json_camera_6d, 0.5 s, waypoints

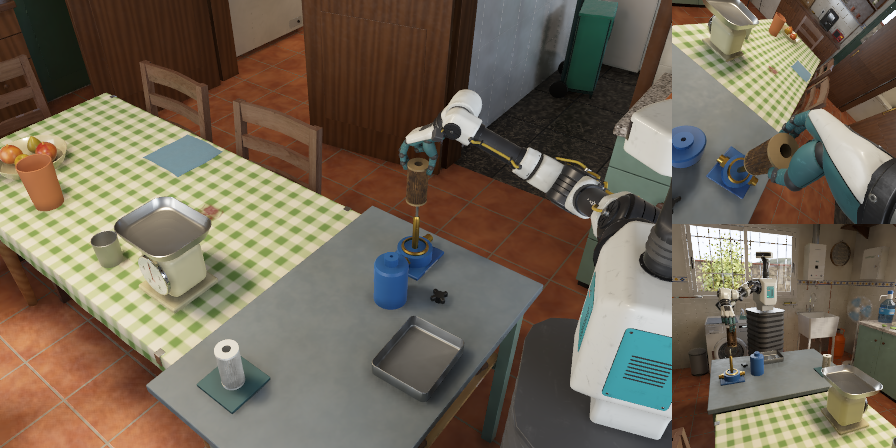R 217 -151 1627, 4 77 63, -83 -33 45, 49, tips 15 15 124, 24 78 125, 5 78 125, -10 42 56, -22 42 51. Base. Camera 1258, -3 -78 -63
{"arm": {"position": [0.217, -0.151, 1.627], "rotation": [-0.551, 0.544, -0.633, -0.834, -0.326, 0.445], "gripper": 0.049, "thumb": [0.015, 0.015, 0.124], "index": [0.024, 0.078, 0.125], "middle": [0.005, 0.078, 0.125], "ring": [-0.010, 0.042, 0.056], "little": [-0.022, 0.042, 0.051]}, "base": [0.000, 0.000, 0.000]}

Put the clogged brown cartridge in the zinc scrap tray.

{"arm": {"position": [0.172, 0.013, 1.513], "rotation": [0.023, 0.628, -0.778, -0.999, 0.045, 0.007], "gripper": 0.034, "thumb": [0.019, 0.059, 0.109], "index": [0.022, 0.056, 0.120], "middle": [0.005, 0.055, 0.117], "ring": [-0.010, 0.043, 0.056], "little": [-0.021, 0.042, 0.051]}, "base": [0.000, 0.000, 0.000]}
